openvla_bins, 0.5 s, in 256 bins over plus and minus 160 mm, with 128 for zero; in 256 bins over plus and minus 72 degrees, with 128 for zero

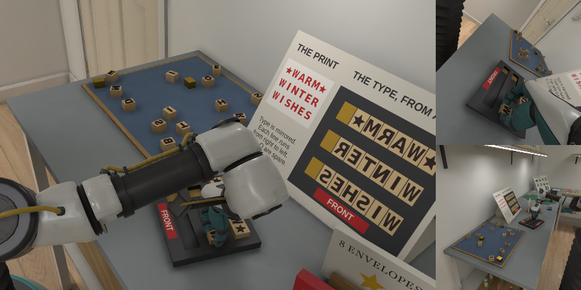R -4 155 794, -4 80 60, -31 -58 75, 16, tips 15 31 125, 24 62 125, 7 63 125, -10 43 56, -22 42 51. Base. Camera 635, 6 -80 -60

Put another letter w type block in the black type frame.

128 128 128 128 128 128 80 127 109 132 129 141 130 129 140 130 128 127 131 128 126 130 128 128 128
